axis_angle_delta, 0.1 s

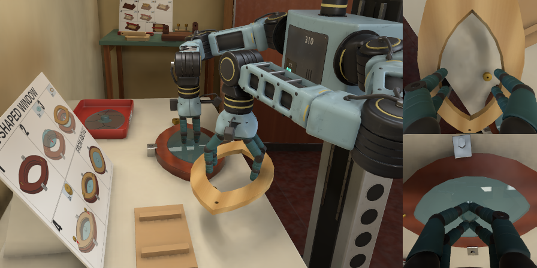R 385 -107 50, -5 -3 -100, 16 99 -4, 0, tips 19 -7 129, 19 5 130, -19 5 130, -19 -7 131. L 352 183 107, 0 0 -100, 86 -51 0, 80, tips 19 50 131, 19 -47 131, -19 -47 131, -19 49 132. Base. Camera 601 845 493, -23 -89 -40, -97 24 3

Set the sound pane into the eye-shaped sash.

right position: 0.2 0.1 0.1; rotation: -0.01 -1.00 0.00 0.4; gripper: 0.0; thumb: -0.1 0.8 -0.4; index: 0.0 -1.5 -0.8; middle: 0.0 -1.5 -0.8; ring: 0.0 1.7 -0.8
left position: 0.0 0.0 0.1; gripper: 11.2; thumb: 0.2 3.4 -1.3; index: 0.0 -4.6 -2.0; middle: 0.0 -4.5 -1.9; ring: 0.0 4.4 -2.0
base: 0.0 0.0 0.0
